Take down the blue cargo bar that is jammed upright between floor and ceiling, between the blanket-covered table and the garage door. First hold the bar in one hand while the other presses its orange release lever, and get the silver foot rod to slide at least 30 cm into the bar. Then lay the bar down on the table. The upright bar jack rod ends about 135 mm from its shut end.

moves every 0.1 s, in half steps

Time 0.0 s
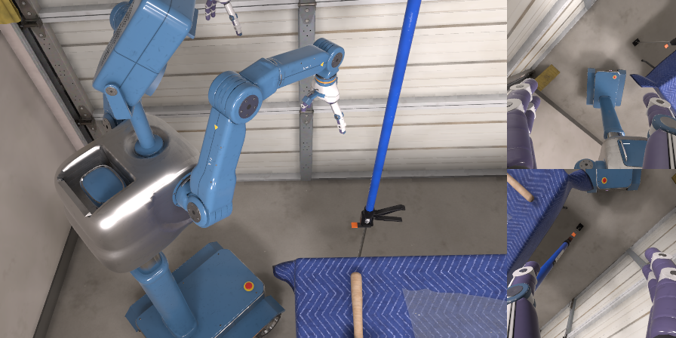C552 R532743488500600500433500575126t500425646i512574647m488574647e468668431 L457709572500600500567500425126t500575645i512426647m488426647e394668516

R495500497 L495500497
R497500498 L495498497
R497510498e538538533 L496512495e542544537
R498524496e537554531 L496526495e543560536
R498538496e537566531 L496538495e544572539
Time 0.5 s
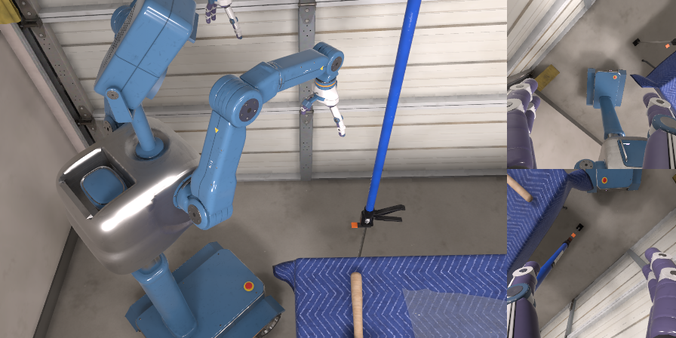C552 R532747488500600500433500574126t500425646i512574647m488574647e468670431 L457712572500600500567500425126t500575645i512426647m488426647e394671516

R497548498e538568533 L495548497e541572536
R497550498e537568534 L495552497e539570535
R497544498e537566531 L495544497e541570536
R497538498e537566531 L496540495e542570535
R495538497e535566530 L496540495e542570535
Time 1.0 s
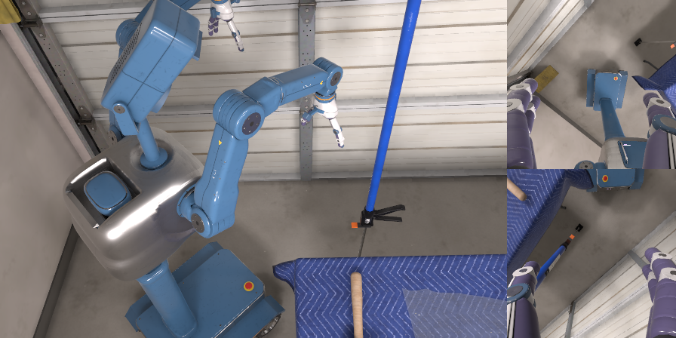C552 R532760488500600500433500575126t500425646i512574647m488574647e469682432 L457725572500600500567500425126t500575645i512426647m488426647e394682516

R495540497e535566530 L496542495e541570536
R498536496e535566530 L495538497e541570536
R497536498e535566530 L495538497e541570536
R497536498e535566530 L495538497e541570536
R497538498e535566530 L495540497e540570534
